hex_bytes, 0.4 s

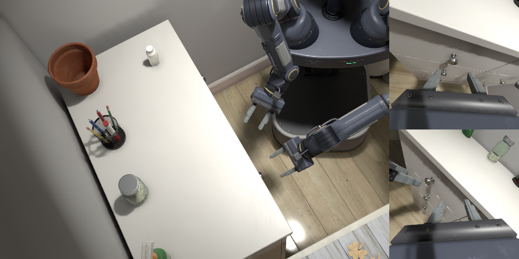R -38 1733 754, -54 58 -61, -83 -47 30, 50. L 41 1793 610, -70 70 -14, -43 -26 86, 65. Camera 2643, -13 91 39, 99 14 0

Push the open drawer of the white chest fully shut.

8018018028008008008BC7FD80C78D80080080068E
